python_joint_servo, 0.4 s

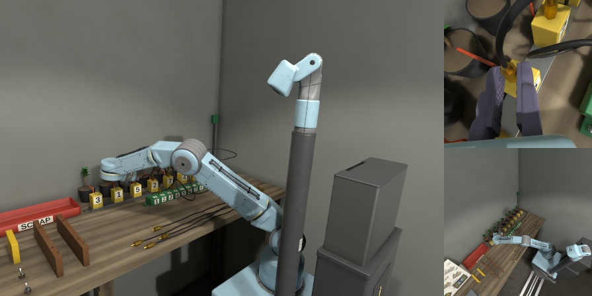R joints -41 49 -18 66 -75 82 -98, 696 204 94, 50 -71 -49, -82 -57 0, 13. Torso joints 326. Base. Camera -342 725 510, 68 -69 -23, -70 -71 5
arm.servo_j([-0.718, 0.850, -0.313, 1.150, -1.302, 1.434, -1.716])
arm.gripper.move(0.013)
torso.move(0.326)
base.move(0.000, 0.000, 0.000)

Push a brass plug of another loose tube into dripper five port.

arm.servo_j([-0.709, 0.863, -0.300, 1.170, -1.290, 1.406, -1.680])
arm.gripper.move(0.000)
